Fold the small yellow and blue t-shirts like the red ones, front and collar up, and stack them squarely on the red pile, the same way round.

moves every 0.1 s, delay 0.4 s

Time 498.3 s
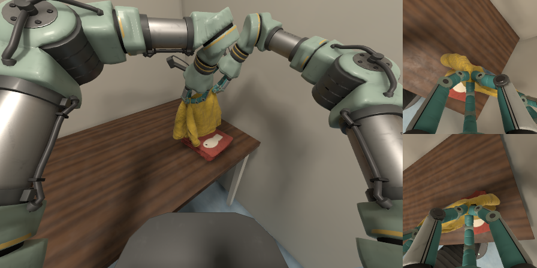C541 R512554391453584528585552488001t500488645i503501646m491503644e573523314 L488554364466584543478448583002t500511645i506497647m491496645e445506308 E500540

R493470470498493499500 L500471466500494498500
R495473468498493499500 L502473463499494498500
R496475466498494499500 L503475462499494498500
R496477466498494499500 L503476461499495498500
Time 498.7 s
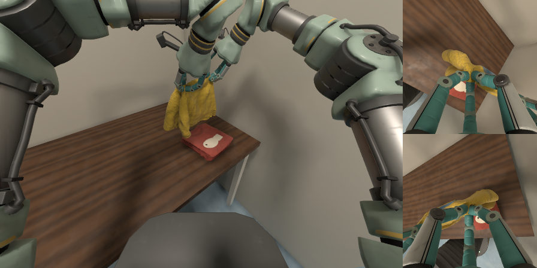C541 R509541385451584524585552494001t500488645i503501646m491503644e569516312 L486541357464583542472447580002t500511645i506497647m491496645e444497301 E500540

R497478466498495499500 L503478461499495498500
R497480469498495499500 L503480464500495498500
R497483472499496499500 L503483469500496498500
R498487479499496500500 L502487476500497499500
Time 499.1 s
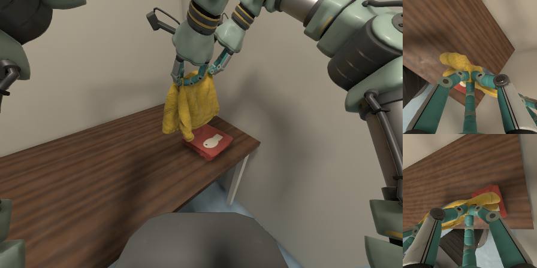C541 R507533374450585519586551499001t500488645i503501646m491503644e572510308 L486533345464584539466449579002t500511645i506497647m491496645e443490295 E500540

R499491485 L501491483499498499500
R499494491499498500500 L501495490
L500497495
hold
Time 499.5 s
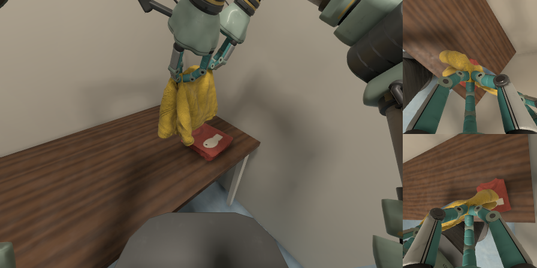C541 R506527365450585515587550503001t500488645i503501646m491503644e574506305 L488527334464585537461450577002t500511645i506497647m491496645e443485289 E500540

hold
hold
hold
hold
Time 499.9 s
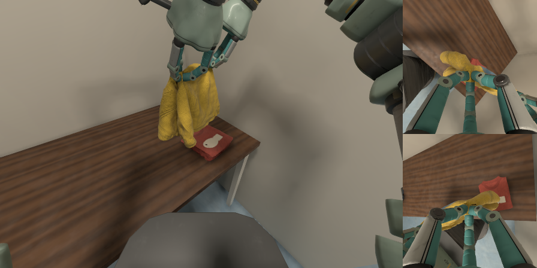C541 R506526363450586513587550503001t500488645i503501646m491503644e575506305 L488526332464586536460450577002t500511645i506497647m491496645e443484288 E500540

hold
hold
hold
hold
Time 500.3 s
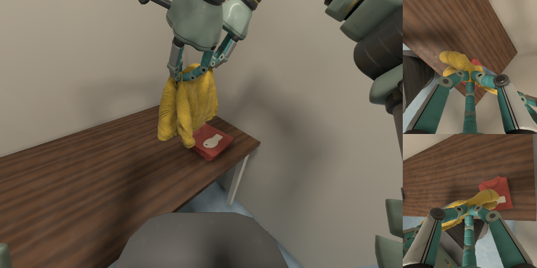C541 R506526363450586513587550503001t500488645i503501646m491503644e575506305 L488526332464586536460450577002t500511645i506497647m491496645e443484288 E500540

hold
hold
hold
hold
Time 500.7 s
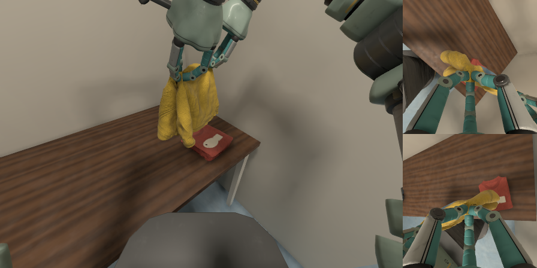C541 R506526363450586513587550503001t500488645i503501646m491503644e575506305 L488526332464586536460450577002t500511645i506497647m491496645e443484288 E500540

hold
hold
hold
hold
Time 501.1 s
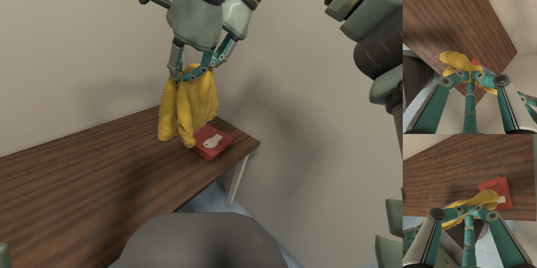C541 R506526363450586513587550503001t500488645i503501646m491503644e575506305 L488526332464586536460450577002t500511645i506497647m491496645e443484288 E500540

hold
hold
hold
B500500501
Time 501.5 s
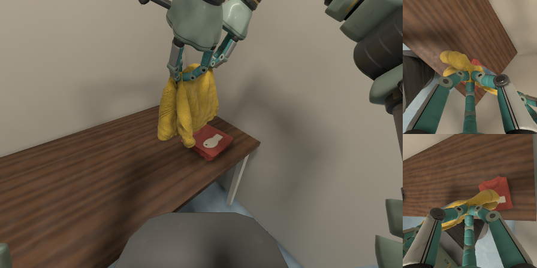C541 R506526363450586513587550503001t500488645i503501646m491503644e575506305 L488526332464586536460450577002t500511645i506497647m491496645e443484288 E500540

B497504507
B492510517
B486517530
B480523542
B475529553
B471533562
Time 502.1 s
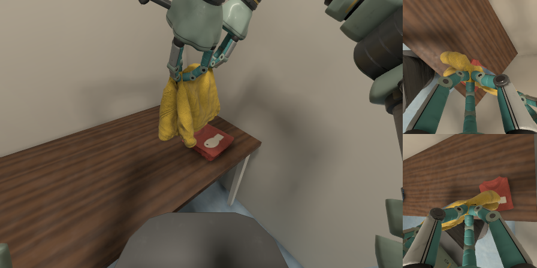C541 R506526363450585513586551503001t500488645i503501646m491503644e573506304 L488526331463586536460450577002t500511645i506497647m491496645e442484287 E500540

R500499498 B468536569
B465539574
B463540576
Lm533518469 B463540577
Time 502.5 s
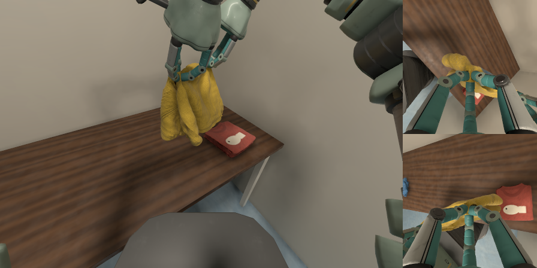C541 R506525362450586513587550504001t500488645i503501646m491503644e574505304 L487526331464586536460450577002t500511645i506497647m491496645e442484287 E500540

B464539576
B466538572
B469535565
B473530556
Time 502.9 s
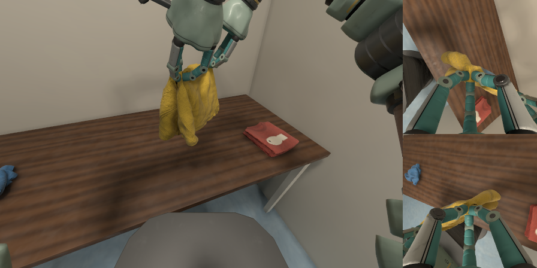C541 R506526363450586513587550503001t500488645i503501646m491503644e575506304 L488526331464586536460450577002t500511645i506497647m491496645e444484287 E500540

B478525547
B484519536
B490513524
B495506511
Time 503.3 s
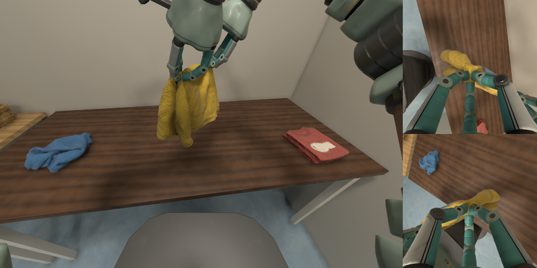C540 R506526363450586513587550503001t500488645i503501646m491503644e576506305 L488526332464586536460451577002t500511645i506497647m491496645e445484288 E500540

hold
hold
hold
hold
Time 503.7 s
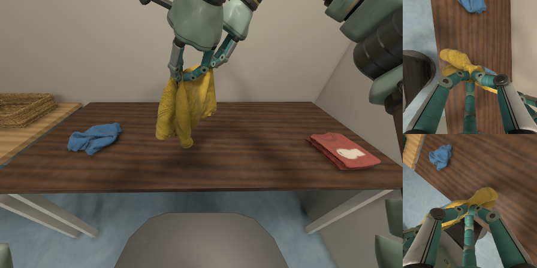C540 R507526363450586513587550503001t500488645i503501646m491503644e576506306 L488526332464586536460450577002t500511645i506497647m491496645e445484289 E500540

hold
hold
hold
hold
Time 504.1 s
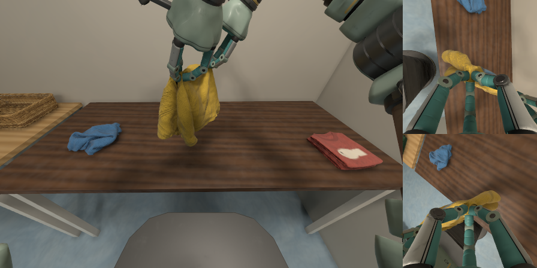C541 R506526363450586513586550503001t500488645i503501646m491503644e574506305 L488526332463586536460450577002t500511645i506497647m491496645e443484288 E500540

L500499499
hold
Lt500473481i464521462m533518470
L499499497t500482488i474515476m523513481
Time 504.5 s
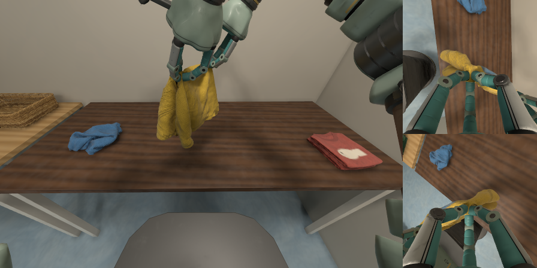C541 R506526363450586513587550503001t500488645i503501646m491503644e575506305 L488526332464586536460450577002t500511645i506497647m491496645e443484288 E500540

L498499497t500501497i497501493m503501496
L498499496t500515501i516491499m487491501
L498498496t500518502i519488500m484489502
L498498496t500516503i519488502m483489504
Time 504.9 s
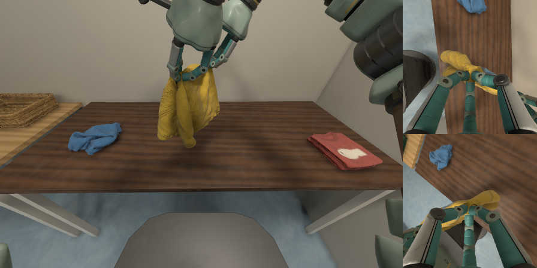C541 R506526363450586513587550503001t500488645i503501646m491503644e575506305 L488526332464586536460450577002t500511645i506497647m491496645e443484288 E500540

L497497495t500506501i509495501m492496502
L496497494t500500501i502499501m498499501
L496496493t500498500
L495495491
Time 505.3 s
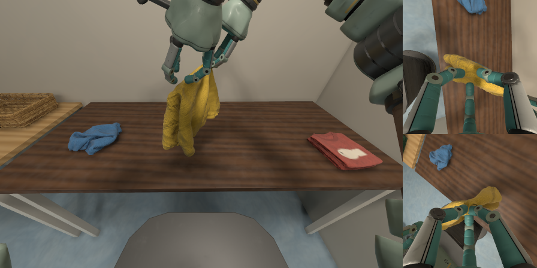C541 R506526363450586513587550503001t500488645i503501646m492503644e575506305 L487526331464586536460450577038t500528646i523487646m477487646e443484287 E500540

L494493489500501500500
L491493488500503499500i499500500
L488493489500506498500
L480494489499510496500
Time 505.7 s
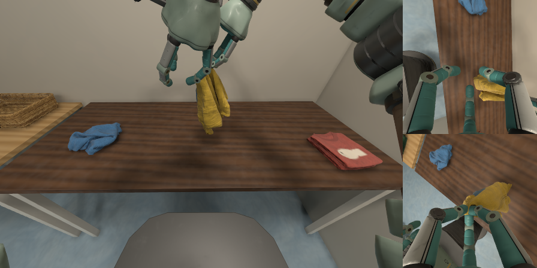C541 R506526363450586513587550503001t500488645i503501646m492503644e575506305 L486525329464586536460450577041t500528647i525486647m475486647e441483286 E500540

L472494489499514495500
L460496490498517494500
L452498492498519494500
L453501495496519495500
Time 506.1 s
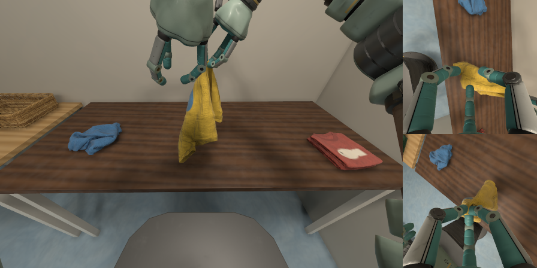C541 R506526363450586513586550503001t500488645i503501646m492503644e574506305 L483523325468586538464451579040t500528647i524486647m475486647e435482285 E500540

L460505497494519496500
L465511500493519496500
L466517501493519496500
L462524502493519497500
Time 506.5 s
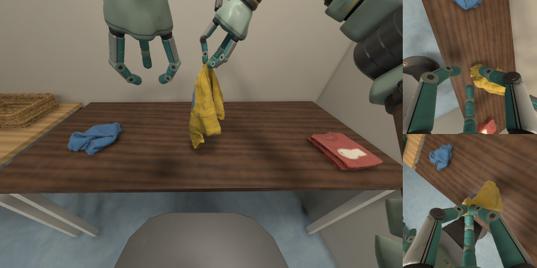C541 R506526363450586513586550503001t500488645i503501646m492503644e575506305 L471522323481589542476455586040t500528647i524486647m475486647e419485283 E500540

L460530502493519497500
L458535502493518497500
L458537503493517497500
L458538503493516497500
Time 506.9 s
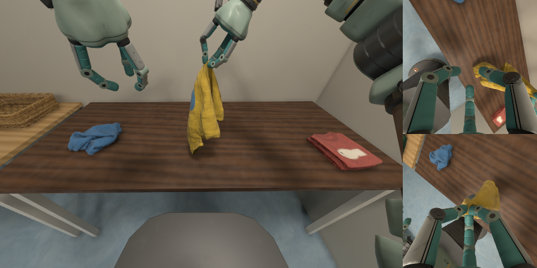C541 R506526363450586513587550503001t500488645i503501646m492503644e575506305 L456528323496593537498463593040t500528647i524486647m475486647e397497281 E500540

L459538504494516497500
L463535504495514497500
L469530503496512498500
L477522502497509499500
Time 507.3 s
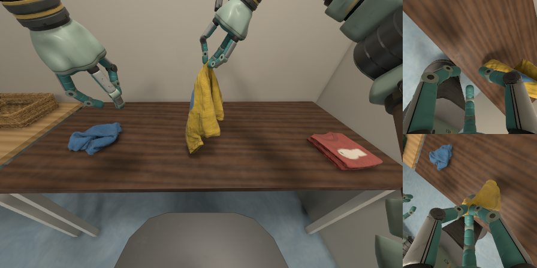C541 R506526363450586513587550503001t500488645i503501646m492503644e575506305 L442541325506596528516471594040t500528647i524486647m475486647e382511278 E500540

L484515501498506499500
L492508500
L497503499
hold
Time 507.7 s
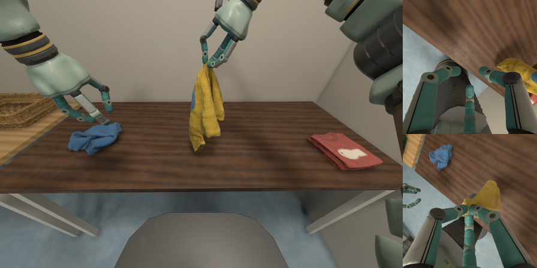C541 R506526363450586513587550503001t500488645i503501646m492503644e575506305 L431552326513597522530475592040t500528647i524486647m475486647e372522273 E500540

hold
hold
hold
L502498499
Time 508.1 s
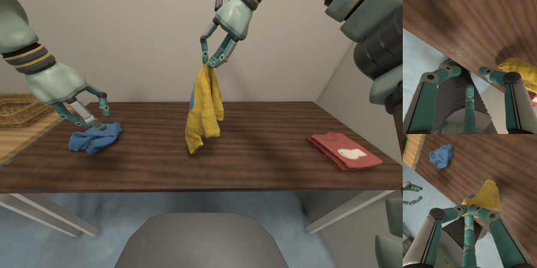C541 R507526363450586513587550503001t500488645i503501646m492503644e575506305 L428555326514597520532476592040t500528647i524486647m475486647e371524272 E500540

hold
L502498499500501500500
L502498499
hold
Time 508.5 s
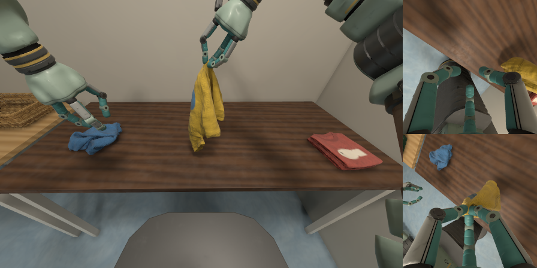C541 R506526363450586513587550503001t500488645i503501646m492503644e575506305 L428555326514597520532476592040t500528647i524486647m475486647e371524272 E500540

hold
hold
hold
hold
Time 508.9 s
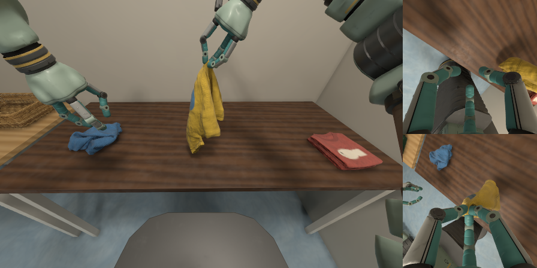C541 R506526363450586513587550503001t500488645i503501646m492503644e575506305 L429554326514597520533476591040t500528647i524486647m475486647e371524272 E500540

hold
hold
hold
hold
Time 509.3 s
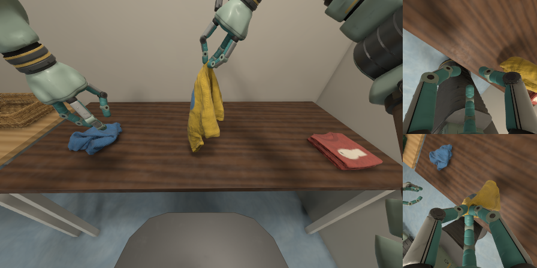C541 R506526363450586513587550503001t500488645i503501646m492503644e575506305 L429554326514597520533476591040t500528647i524486647m475486647e371524272 E500540

hold
hold
hold
hold
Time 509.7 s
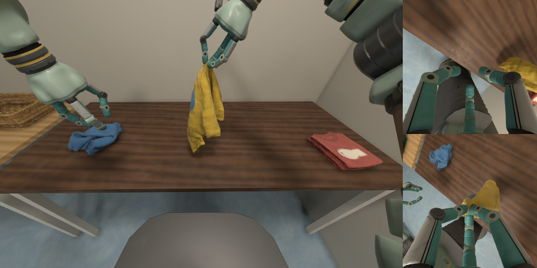C541 R506526363450586513587550503001t500488645i503501646m492503644e575506305 L429554326514597520533476591040t500528647i524486647m475486647e371524272 E500540

hold
hold
hold
hold
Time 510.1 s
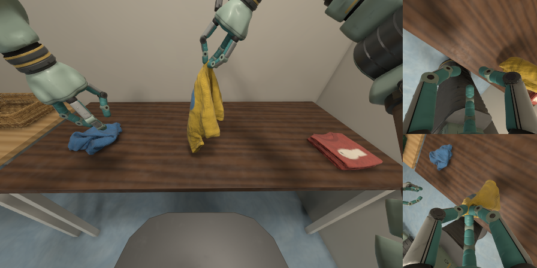C541 R506526363450586513587550503001t500488645i503501646m492503644e575506305 L429554326514597520533476591040t500528647i524486647m475486647e371524272 E500540

hold
hold
hold
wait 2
R501498491500499499500
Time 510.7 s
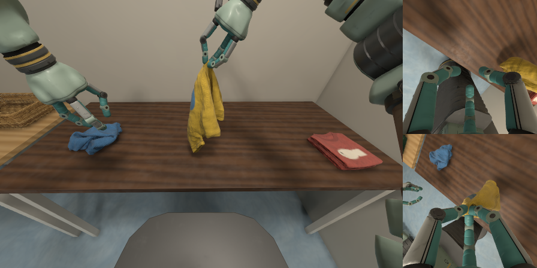C541 R506526363450586513587550503001t500488645i503501646m492503644e575506305 L429554326514597520533476591040t500528647i524486647m475486647e371524272 E500540

R500497484499499497500
R499495474499499495500
R497495467498499493500
R496495460497498491500
R496497456497497489500
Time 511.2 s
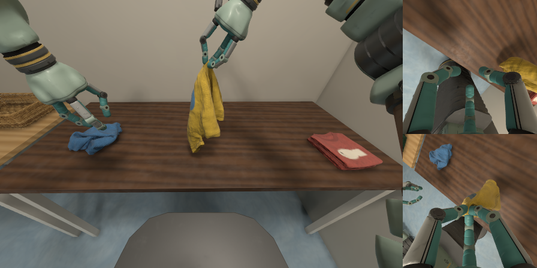C541 R506526361451586513587549504001t500488645i503501646m492503644e576505304 L429554326514597520533476591040t500528647i524486647m475486647e371524272 E500540

R495498455497497489500
R495499455497496490500
R495502455496496491500
R494505457497496491500
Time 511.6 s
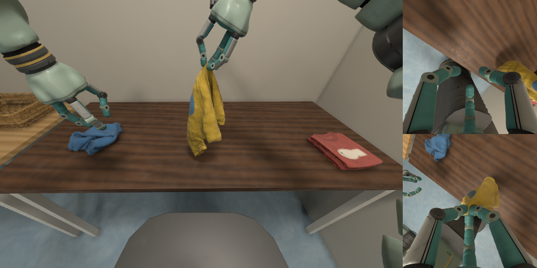C541 R505525351458590510591542504000t500488645i503501646m492503644e577502302 L429554326514597520533476591040t500528647i524486647m475486647e371524272 E500540

R495514466498497491500
R496522478501497492500
R498530495503498495500
R500534509505498498500
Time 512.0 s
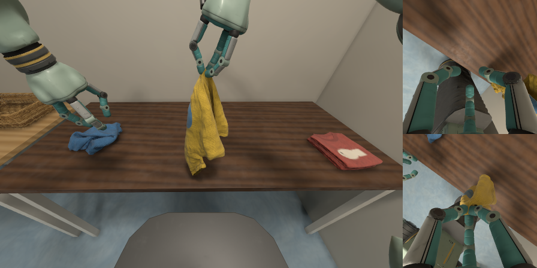C541 R503526334471595505595529507000t500488645i503501646m492503644e576496297 L429554326514597520533476591040t500528647i524486647m475486647e371524273 E500540

R501536519505499499500
R502536522506500500500
R501535524507500500500
R501534525509500500500
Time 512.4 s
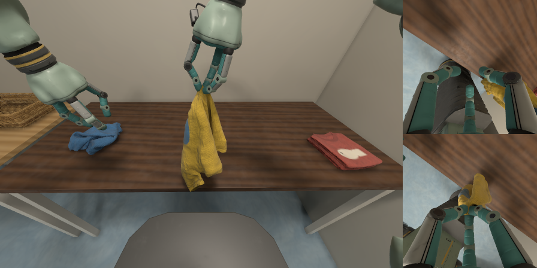C540 R502533330477597506597522510000t500488645i503501646m492503644e576496297 L429554327514597520533476591040t500528647i524486647m475486647e371524273 E500540

R502532527509500500500
R502531528509500500500
R503530530509500501500
R503530530508500501500
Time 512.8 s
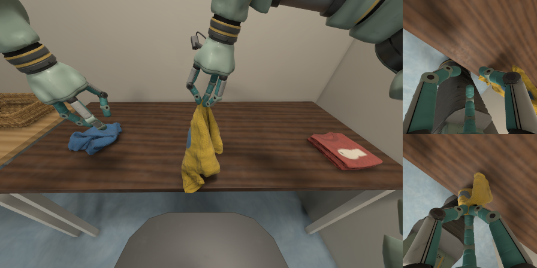C541 R502548339478596514597521512000t500488645i503501646m492503644e578504303 L429554326514597520533476591040t500528647i524486647m475486647e371524273 E500540

R503530531508500500500
R502530530507500500500
R502530530508500500500
R502529530508500500500
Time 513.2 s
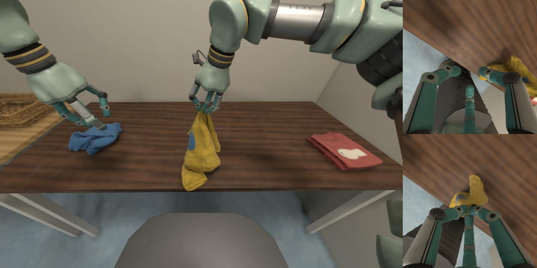C541 R502559350477594524597520514000t500488645i503501646m492503644e580511307 L429554326514597520533476591040t500528647i524486647m475486647e371524273 E500540

R503529530508500500500
R503530530507500500500
R503530530508500500500
R502530530508500500500
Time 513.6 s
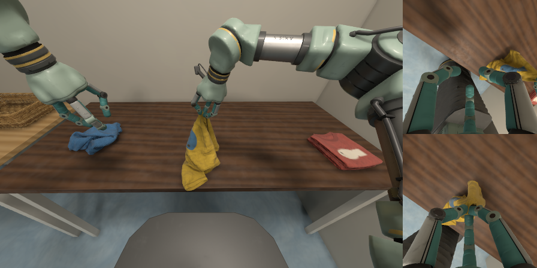C541 R503570361478592532597518515000t500488645i503501646m492503644e579518311 L429554326514597520533476591040t500528647i524486647m475486647e371524272 E500540

R502530530508499500500
R502531530508500500500
R502530530509500500500
R502530530509500500500
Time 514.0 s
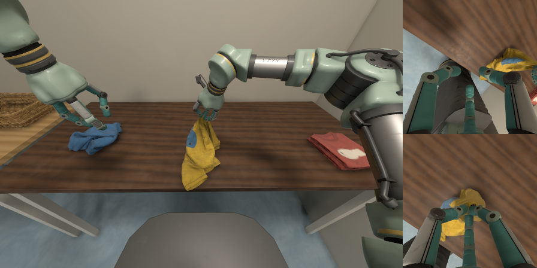C541 R503580372478589540597517517000t500488645i503501646m492503644e578525314 L429554326514597520533476591040t500528647i524486647m475486647e371524272 E500540

R502530530508500500500
R502530530508500501500
R502530530508500501500
R503530529508500500500
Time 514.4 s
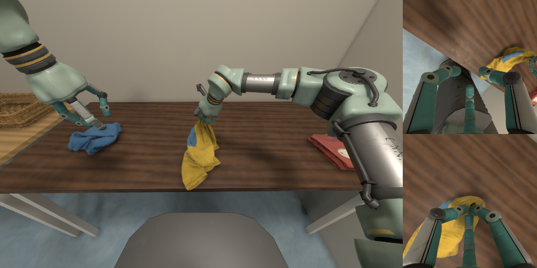C541 R504591383478585548597515519000t500488645i503501646m492503644e576534317 L429554326514597520533476591040t500528647i524486647m475486647e371524272 E500540

R503527527508500500500
R502523523507500500500
R501517517505500500500
R502512512504500500500
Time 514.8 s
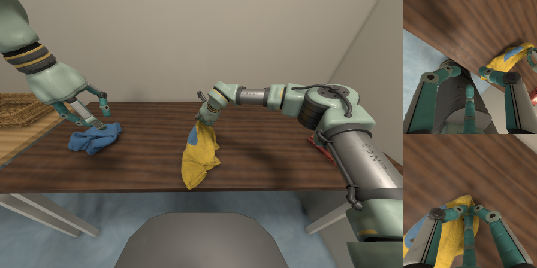C541 R504602394477580555597514520000t500488645i503501646m492503644e574543320 L429554326514597520533476591040t500528647i524486647m475486647e371524272 E500540

R502506506
hold
hold
hold
